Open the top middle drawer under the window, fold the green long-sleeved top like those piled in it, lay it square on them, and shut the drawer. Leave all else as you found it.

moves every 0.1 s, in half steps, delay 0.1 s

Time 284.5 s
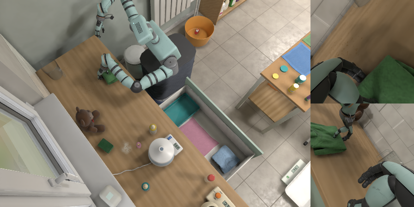C569 R390872539500600500447500415036t513515604i517564605m503564606e431847624 L395905465517598511583480552046t513490604i518432605m503431605e463874425

L504504501
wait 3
Li500499500
hold
hold
Lt500496500i500503500m500503500
Lt500495500i500505500m500505500
L506498501t500495500m500505500
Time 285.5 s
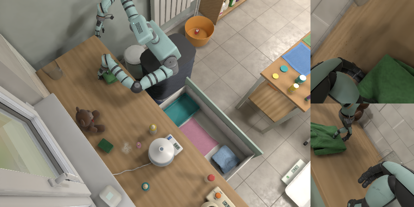C569 R390872539500600500447500415036t513515604i517564605m503564606e431847624 L396906465517598511583480552044t512489604i518432605m503433605e463874425

Lt500495500i500505500m500505500
L504498499i500505500m500505500
L504498499t500496500i500505500m500505500
L506498501t500495500i500505500m500505500
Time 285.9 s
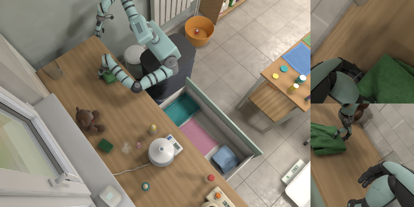C569 R390872539500600500447500415036t513515604i517564605m503564606e431847624 L396906466517598511583480552034t512486605i518439605m503439605e463874425

Li500505500m500505500
Lt500495500i500505500m500505500
Lt500494500i500505500m500505500
Lt500494500i500505500m500505500
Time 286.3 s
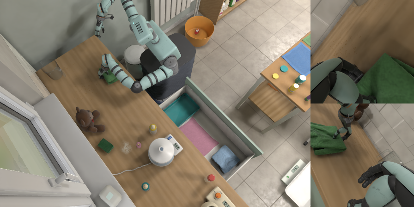C569 R390872539500600500447500415036t513515604i517564605m503564606e431847624 L396906466517598511583480552027t512484605i518445605m504445605e463874425

Lt500493500i500505500m500505500
Lt500497500i500506500m500505500
Li500506500m500506500
Li500507499m500506499
